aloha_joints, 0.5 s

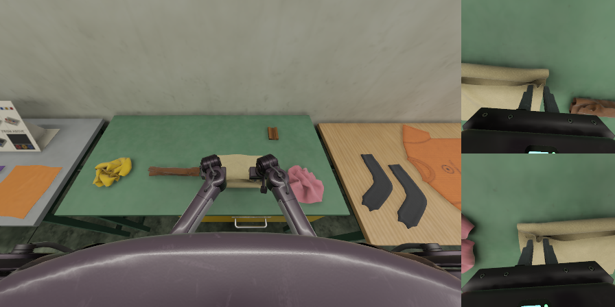R joints -3 4 -15 94 -7 -82 22, 453 -141 918, 15 0 -99, 0 100 0, 20. L joints 2 -6 -27 85 47 -79 -20, 454 74 916, 14 0 -99, 0 100 0, 20. Torso joints 944. Base. Head 0 56. Camera 126 -1 1643, 56 0 -83, 0 -100 0
[0.036, -0.106, -0.478, 1.489, 0.823, -1.376, -0.343, 0.19, -0.052, 0.070, -0.255, 1.645, -0.125, -1.431, 0.384, 0.18, 0.944, 0.000, 0.000, 0.000, -0.002, 0.978]

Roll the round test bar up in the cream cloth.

[-0.008, -0.013, -0.509, 1.663, 0.866, -1.414, -0.362, 0.22, -0.048, 0.065, -0.290, 1.703, -0.111, -1.494, 0.404, 0.51, 0.944, 0.000, 0.000, 0.000, -0.002, 0.978]
